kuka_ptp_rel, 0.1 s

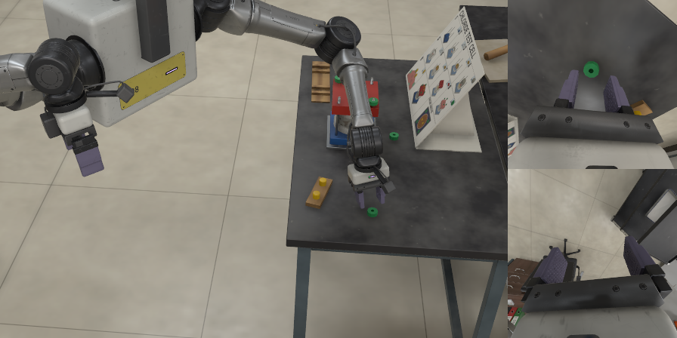R joints 6 108 22 127 -61 91 -26, 334 -382 1309, 13 6 -99, 92 -37 10, 94. L joints 56 53 -85 94 -121 65 10, 514 331 853, 16 3 -99, -59 -80 -12, 44. Torso joints 423. Base. Camera 1253 -976 2088, -52 60 -61, 75 66 0

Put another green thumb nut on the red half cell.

R: PTP_REL {A1 0.03, A2 -0.03, A3 -0.01, A4 0.05, A5 0.01, A6 0.01, A7 0.04}
L: PTP_REL {A1 -0.08, A2 -1.35, A3 0.05, A4 -3.16, A5 2.60, A6 0.65, A7 -2.62}
